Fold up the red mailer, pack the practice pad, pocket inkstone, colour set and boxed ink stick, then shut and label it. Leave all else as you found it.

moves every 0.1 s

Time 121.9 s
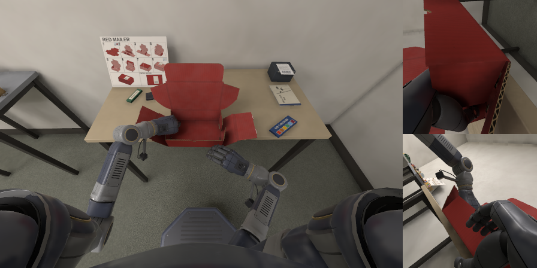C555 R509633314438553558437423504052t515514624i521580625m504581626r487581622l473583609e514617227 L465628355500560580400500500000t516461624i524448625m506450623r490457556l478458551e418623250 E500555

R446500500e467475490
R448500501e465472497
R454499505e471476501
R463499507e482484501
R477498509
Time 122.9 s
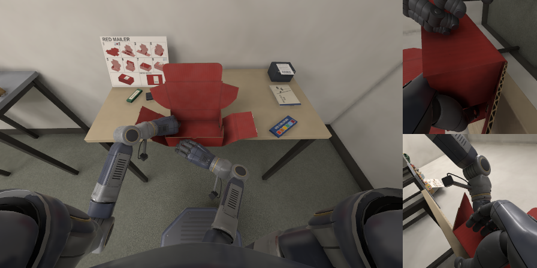C555 R480632320438553558437422504052t515514624i521580625m504581626r487581622l476582609e499606227 L465628356500559580400500500000t516461624i524448625m506450623r490457556l478458551e419624250 E500555

R500500502l495501501
R501501501l494502500
R506502496
R511502491l493502500
R513502488
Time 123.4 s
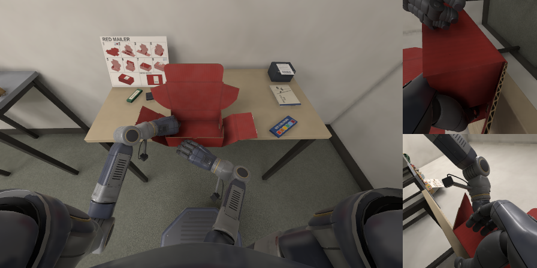C555 R482632318438553558437422504052t515514624i521580625m504581626r487581622l471583609e500606226 L465628355500559580400500500000t516461624i524448625m506450623r490457556l478458551e419624249 E500555

R512502487l501500500
R507502492l503499500
hold
R500500500
hold
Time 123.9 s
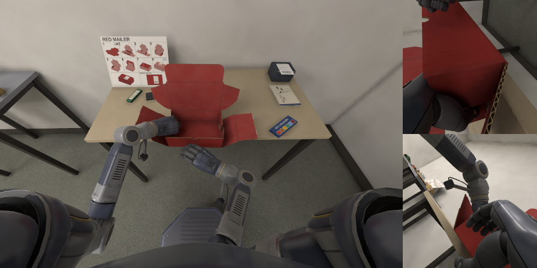C555 R485633315438553558437422504052t515514624i521580625m504581626r487581622l472583609e500606224 L465628355500559580400500500000t516461624i524448625m506450623r490457556l478458551e419624249 E500555

R504500500e499500503
R524500499e505508509
R545501499e515518514
R555501499
R556501499e535528510
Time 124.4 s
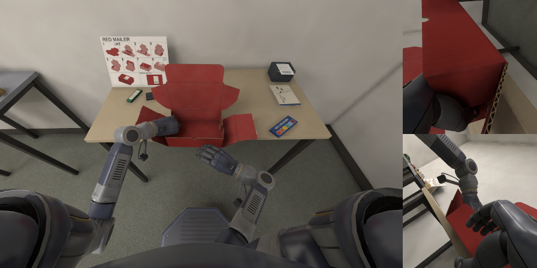C555 R505633314438553558437422504052t515514624i521580625m504581626r487581622l472583609e506612229 L465628355500559580400500500000t516461624i524448625m506450623r490457556l478458551e419624249 E500555

R555501499e544529504
R555500499e542525508 L499507501
R555500500e537520515
R555500500
R555501499
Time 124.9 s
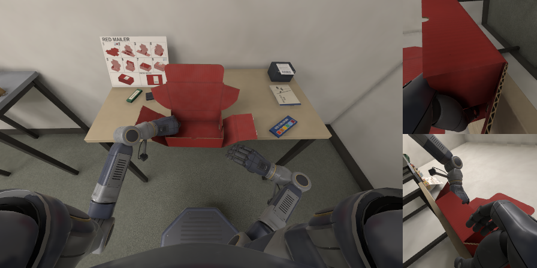C555 R535633313438553558437422504052t515514624i521580625m504581626r487581622l472583609e528625235 L465628355500559580400500500000t516461624i524448625m506450623r490457556l478458551e419624249 E500555

R554501499
R553500500
R550500502499499500500
R542500508497497500500 L499508501
R531499515495495501500
